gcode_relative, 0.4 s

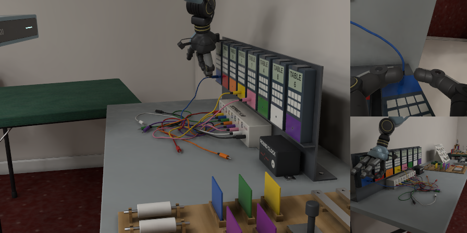R 753 451 138, 6 33 -94, -28 91 30, 16, tips 0 -21 158, 30 124 157, 0 19 160, -30 124 157. Base. Camera 704 -1193 411, -5 96 -27, 100 4 -3

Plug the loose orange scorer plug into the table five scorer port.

G91 G1 X-33.7 Y-5.5 Z0.5 A-0.5 B-0.1 C-2.4 S19.8
M100 (thumb) 0.0 -1.9 -0.1
M100 (middle) 0.0 1.4 -0.2
